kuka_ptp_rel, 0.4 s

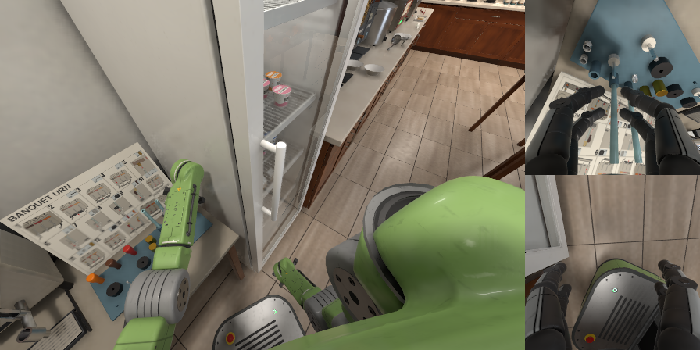R joints 0 -24 28 37 154 50 -31, 224 -235 436, -3 -15 -99, -89 -45 9, 126, tips 18 -74 147, 18 74 147, -18 74 147, -18 -74 147. L joints -23 1 67 33 11 -121 32, 580 126 868, 22 45 -87, -89 45 0, 22, tips 18 19 147, 18 -19 147, -18 -19 146, -18 19 146. Torso joints 672. Base. Head -26 50. Camera 102 -34 1514, 58 -28 -77, -43 -90 0

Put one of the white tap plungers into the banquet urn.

L: PTP_REL {A1 0.09, A2 -0.21, A3 -1.10, A4 0.11, A5 -0.85, A6 1.65, A7 -0.41}
L: GRIP(18.4)
L: SET_thumb({thumb_x 0.0, thumb_y -3.2, thumb_z -0.7})
L: SET_index({index_x 0.0, index_y 3.8, index_z -1.4})
L: SET_middle({middle_x 0.0, middle_y 3.1, middle_z -0.7})
L: SET_ring({ring_x 0.0, ring_y -4.0, ring_z -0.7})
